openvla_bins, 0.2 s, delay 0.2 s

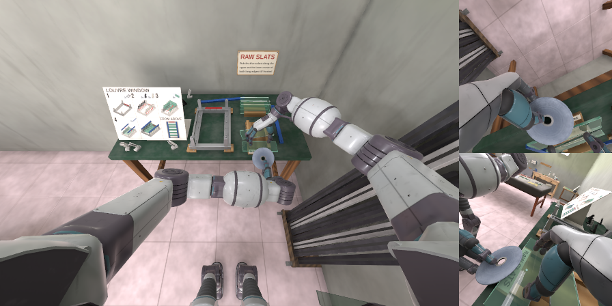R 174 -68 885, 0 74 67, -99 7 -8, 88, tips 21 2 153, 34 111 155, 9 111 153. L 208 66 866, -3 -77 64, -9 -64 -77, 4, tips 27 -42 154, 35 -68 155, 8 -63 154. Base. Head 0 54. Camera 728, 0 -58 -81

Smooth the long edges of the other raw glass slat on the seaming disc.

128 128 128 128 128 128 183 128 128 128 128 128 128 128 128 128 110 128 128 128 128 128 0 126 128 128 128 128 128 128 127 129 128 128 128 128 128
